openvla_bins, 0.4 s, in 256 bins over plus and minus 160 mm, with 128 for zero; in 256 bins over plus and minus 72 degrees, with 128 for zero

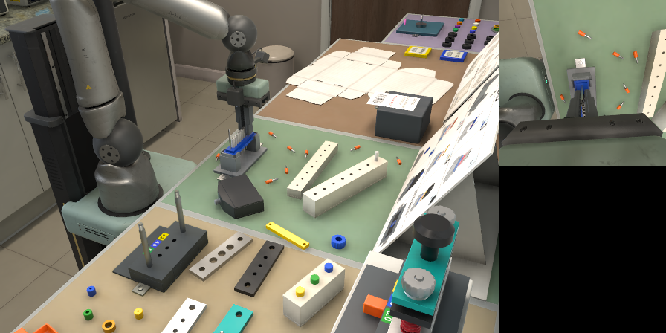R -10 -89 1162, 6 84 53, 88 21 -43, 7. Camera 623, -6 -84 -54

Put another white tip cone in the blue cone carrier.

128 128 128 128 128 128 42
